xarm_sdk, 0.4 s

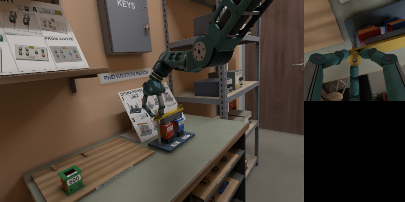R 591 -198 992, 0 0 -100, -79 -61 0, 28, tips 0 -21 152, 19 11 153, -21 12 152. Base. Camera 126 383 1203, 63 -75 -20, -78 -62 -11
arm.set_servo_cartesian([591.5, -197.9, 992.3, 179.9, 0.1, -52.4])
arm.set_gripper_position(161)
arm.move_thumb(0.0, -21.1, 152.4)
arm.move_index(18.5, 10.7, 152.9)
arm.move_middle(-21.3, 12.3, 152.4)
base.move(0.0, 0.0, 0.0)

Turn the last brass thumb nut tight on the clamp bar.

arm.set_servo_cartesian([591.1, -197.4, 992.4, 179.9, 0.0, -55.0])
arm.set_gripper_position(47)
arm.move_thumb(0.0, -1.6, 142.7)
arm.move_index(-6.1, -3.7, 137.9)
arm.move_middle(2.6, -1.7, 138.4)
base.move(-0.1, 0.0, 0.0)
